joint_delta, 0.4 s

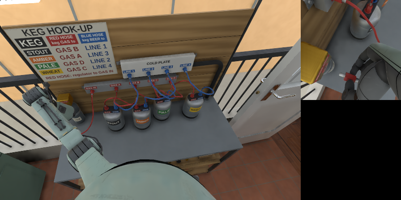R joints -44 43 65 -10 -101 138, 614 469 231, 22 56 -80, 2 -82 -57, 6, tips 24 38 128, 24 72 131, 8 54 75, -13 52 67. Torso joints 692. Base. Camera 106 -6 946, 63 -5 -78, -9 -100 0

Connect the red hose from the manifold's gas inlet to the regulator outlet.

R514549409509531521494t501507497i501495498m500499501r500500501 B500500500
